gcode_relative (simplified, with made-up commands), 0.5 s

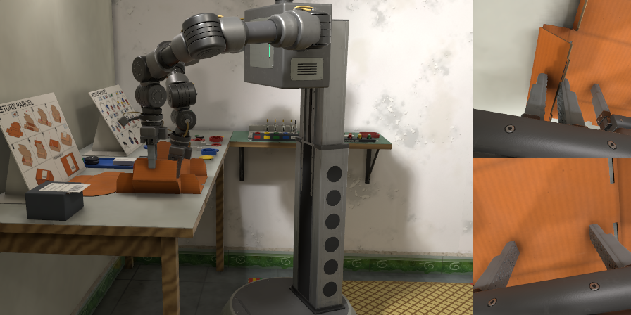R 462 30 16, 16 -7 -99, -37 -93 0, 91. L 554 154 102, 0 0 -100, -37 -93 0, 14. Base. Camera 817 1665 459, -33 -92 -22, -94 33 0

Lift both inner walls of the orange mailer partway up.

T1 G91 G1 X0.0 Y0.0 Z0.0 A0.0 B0.0 C0.0 S91.8
T2 G91 G1 X6.6 Y14.4 Z10.1 A0.1 B0.1 C0.1 S60.3
